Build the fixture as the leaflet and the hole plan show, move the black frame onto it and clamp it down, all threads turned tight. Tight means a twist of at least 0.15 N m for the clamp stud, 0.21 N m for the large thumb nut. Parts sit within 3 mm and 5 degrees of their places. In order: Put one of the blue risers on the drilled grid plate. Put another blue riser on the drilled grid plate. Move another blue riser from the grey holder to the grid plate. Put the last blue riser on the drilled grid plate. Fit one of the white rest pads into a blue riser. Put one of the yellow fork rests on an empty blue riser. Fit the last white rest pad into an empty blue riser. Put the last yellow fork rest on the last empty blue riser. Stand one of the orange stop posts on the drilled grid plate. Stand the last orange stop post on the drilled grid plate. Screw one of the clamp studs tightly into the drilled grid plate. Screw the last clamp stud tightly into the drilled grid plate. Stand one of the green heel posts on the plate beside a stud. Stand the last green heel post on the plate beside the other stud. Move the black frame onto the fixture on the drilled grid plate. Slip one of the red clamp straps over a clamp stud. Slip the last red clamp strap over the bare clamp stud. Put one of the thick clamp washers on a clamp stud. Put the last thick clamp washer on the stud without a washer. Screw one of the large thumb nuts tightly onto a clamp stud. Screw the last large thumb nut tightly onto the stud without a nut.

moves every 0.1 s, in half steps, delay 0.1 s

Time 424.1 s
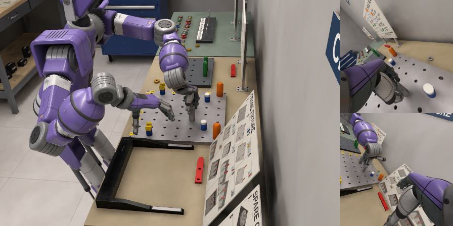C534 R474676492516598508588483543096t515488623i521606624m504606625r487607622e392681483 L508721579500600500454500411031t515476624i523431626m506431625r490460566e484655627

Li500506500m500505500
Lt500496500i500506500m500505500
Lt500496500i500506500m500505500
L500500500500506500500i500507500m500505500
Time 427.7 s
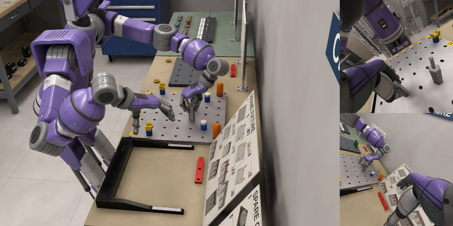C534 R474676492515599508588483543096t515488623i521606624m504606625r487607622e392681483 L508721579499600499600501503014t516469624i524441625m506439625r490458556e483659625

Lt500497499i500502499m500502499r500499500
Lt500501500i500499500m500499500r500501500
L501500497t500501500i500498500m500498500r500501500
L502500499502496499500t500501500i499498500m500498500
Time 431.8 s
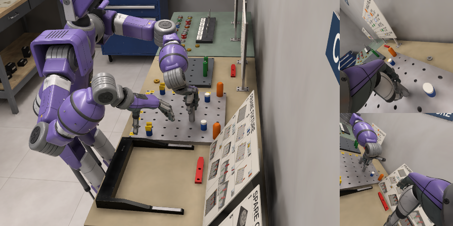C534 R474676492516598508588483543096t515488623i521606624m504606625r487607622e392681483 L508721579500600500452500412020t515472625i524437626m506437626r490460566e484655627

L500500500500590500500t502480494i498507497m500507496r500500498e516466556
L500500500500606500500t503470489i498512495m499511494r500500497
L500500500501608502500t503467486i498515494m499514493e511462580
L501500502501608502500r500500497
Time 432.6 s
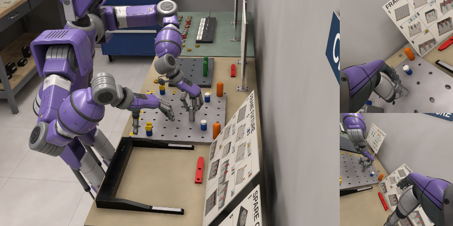C534 R474676492516598508588483543096t515488623i521606624m504606625r487607622e392681483 L508721579500600501406500534016t516469624i524439625m506438625r490460561e487643657

L500500500499600503500e491452524
L500500500499578503500i497515494r500499498
L500500500498552501500e497450476
L500498500498538501500
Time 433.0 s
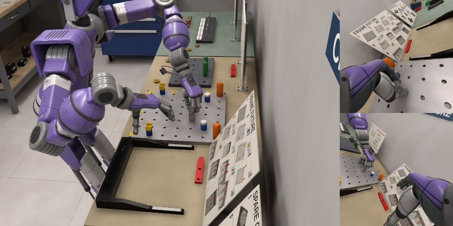C534 R474676492516598508588483543096t515488623i521606624m504606625r487607622e392681483 L508721579500600501451499587016t515469624i524439625m506438625r490459558e485634663

L502498499500534500500r500499499e500488488
L502498499501534497500
L502498499500534500500
L502498499500544500500r500499499e501592537
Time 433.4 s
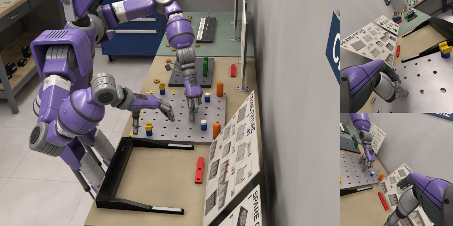C534 R474676492515598508588483543096t515488623i521606624m504606625r487607622e392681483 L508721579500600500476500597016t515469624i524439625m506438625r490458557e485631661

L502498499500562500500e499610524
L502498499500572500500e498606497
L502498499500586500500
L502500499500600500500
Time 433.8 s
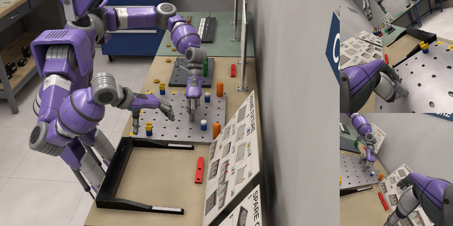C534 R474676492515598508588483543096t515488623i521606624m504606625r487607622e392681483 L508721579500600500518500598016t516469624i524439625m506438625r490457556e485652666

L502500499500610500500
L502498499500610500500
L502498499502612499500
L499498498502610499500e479488358
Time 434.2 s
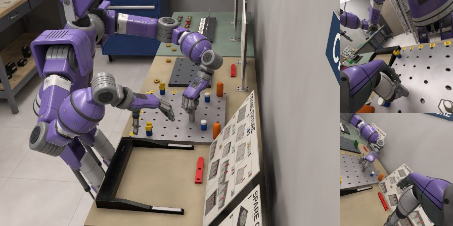C534 R474676492515599508588483543096t515488623i521606624m504606625r487607622e392681482 L509721579500600499583501556016t516469624i524439625m506438625r490457556e486660645

L499498498503584498500
L499496498503538498500
L498496501503510498500
hold
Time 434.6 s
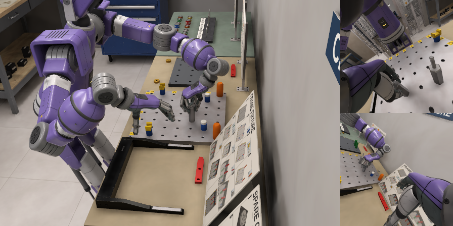C534 R474676492515599508588483543096t515488623i521606624m504606625r487607622e392681483 L509721579499600499600501503016t516469624i524439625m506439625r490457556e483659625

Lt502470488i497514495m499514493
L500498500t500485496i498507498m500507497
Lt500501500i501500500m501500500
Li500499500m500499500
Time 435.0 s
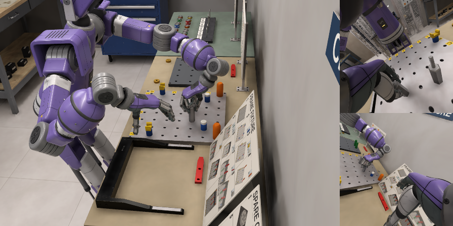C534 R474676492515599508588483543096t515488623i521606624m504606625r487607622e392681483 L509721579500600499600500502016t516470624i524439625m506439625r490457556e483659624

L500500500t500501500i500498500m500498500
L500500500500496500500t500501500i500498500m500498500
L500500500500492500500t500502500i500497500m500497500
L501500502500468500500t500505500i500494500m500494500r500502504
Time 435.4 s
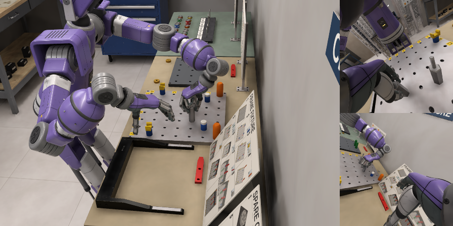C534 R474676492516598508588483543096t515488623i521606624m504606625r487607622e392681483 L509721579500600500600500503021t516473625i524437625m506436625r490457556e483658624

L501502502502432499500t499504500r500501505
L501500502500406500500t499502500r500501505e520502617
L501498502498400501500r500501506
L499498503498398501500r500501505
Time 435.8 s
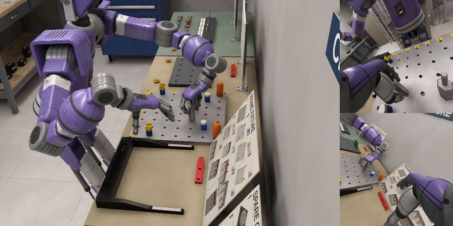C534 R474676492516598508588483543096t515488623i521606624m504606625r487607622e392681483 L509721579501600501589499546031t515477625i524431625m506431625r490458560e486659640

L498500501498398501500i499500500r500501504e495488611
L500500500497402499500
L501498502499412498500e492462568
L501498502500418500500e496442543
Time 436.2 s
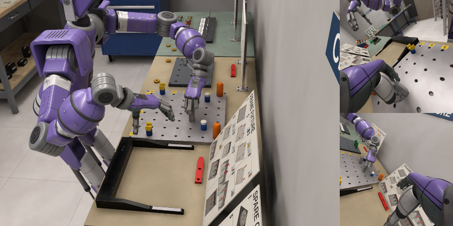C534 R474676492516598508588483543096t515488623i521606624m504606625r487607622e392681483 L509721579500600501534499594031t515476625i524431625m506431625r490460565e485657663

L500500500497426499500
L497500499497436499500e498456513
L496500500498442501500e499484510
L498500501498438501500
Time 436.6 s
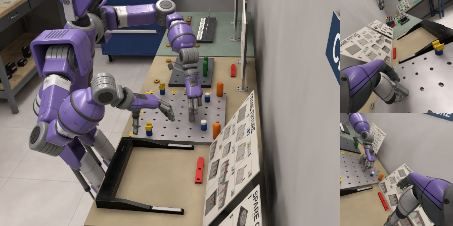C534 R474676492515598508588483543096t515488623i521606624m504606625r487607622e392681483 L509721579500600501479499598031t515476625i523431625m506431625r490460566e484646668

L500500500500432500500
L502498499500428500500
L502500499500418500500
L502500499500406500500e508534455
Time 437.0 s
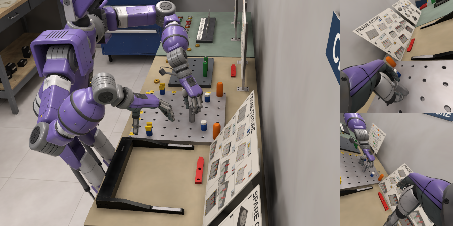C534 R474676492516598508588483543096t515488623i521606624m504606625r487607622e392681482 L508721579499600500435499576031t515476625i523431625m506431625r490460566e484649669

L501500497501400497500
L501500497502398499500e509528419
L501500497502398499500
L500500500502400499500e498528409
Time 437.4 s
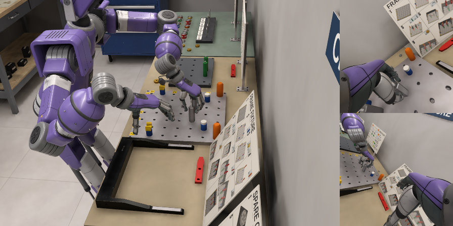C534 R474676492515599508588483543096t515488623i521606624m504606625r487607622e392681482 L508721579499600499401500513031t515476625i523431625m506431625r490460566e486656657

L498502501503400501500
L497502499503400501500e491508412
L497504499502400503500e492476411
L500500500503404501500e491458416
